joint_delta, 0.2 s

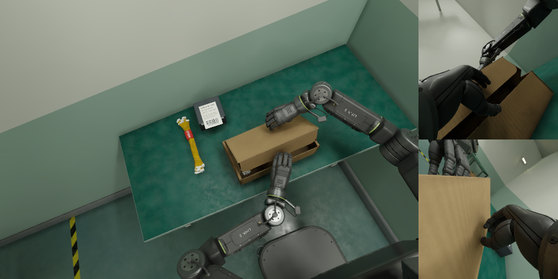R joints 62 24 -52 69 -79 68 112, 598 -30 133, 15 31 -94, -7 95 30, 17, tips 10 26 104, 17 56 106, 3 56 106, -10 56 102, -23 58 92. L joints 46 45 -87 127 -46 -45 96, 457 -5 116, 64 -48 -60, -47 36 -80, 48, tips 13 -9 104, 17 -70 105, 4 -69 105, -11 -66 102, -22 -73 91. Torso joints 687. Base. Camera 258 233 1002, 41 -1 -91, -35 -93 -14

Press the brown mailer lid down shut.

R497498501496502499497505t506494502m500500499r500500500l500501500 L500499500495502503503499t499500500i500499500m500500500r500496500l499502500 B500500500
